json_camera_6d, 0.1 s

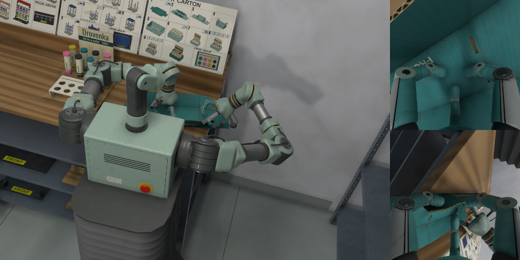R 40 -42 1790, -78 47 41, -63 -56 -54, 44, tips 0 -30 132, 26 15 132, -26 15 132. L -133 -67 1873, -10 73 68, -99 -6 -9, 36, tips 0 27 132, 23 -13 132, -22 -13 132. Base. Camera 1232, 11 -73 -68
{"right": {"position": [0.040, -0.042, 1.790], "rotation": [0.021, 0.679, -0.734, -0.627, -0.563, -0.539], "gripper": 0.044, "thumb": [0.000, -0.030, 0.132], "index": [0.026, 0.015, 0.132], "middle": [-0.026, 0.015, 0.132]}, "left": {"position": [-0.133, -0.067, 1.873], "rotation": [0.024, 0.681, -0.732, -0.994, -0.059, -0.087], "gripper": 0.036, "thumb": [0.000, 0.027, 0.132], "index": [0.023, -0.013, 0.132], "middle": [-0.022, -0.013, 0.132]}, "base": [0.000, 0.000, 0.000]}

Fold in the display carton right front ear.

{"right": {"position": [0.029, -0.072, 1.816], "rotation": [0.018, 0.681, -0.732, -0.630, -0.561, -0.537], "gripper": 0.044, "thumb": [0.000, -0.031, 0.132], "index": [0.026, 0.015, 0.132], "middle": [-0.026, 0.015, 0.132]}, "left": {"position": [-0.134, -0.062, 1.878], "rotation": [0.020, 0.678, -0.735, -0.995, -0.062, -0.084], "gripper": 0.039, "thumb": [0.000, 0.027, 0.133], "index": [0.023, -0.014, 0.134], "middle": [-0.024, -0.015, 0.134]}, "base": [0.000, 0.000, 0.000]}
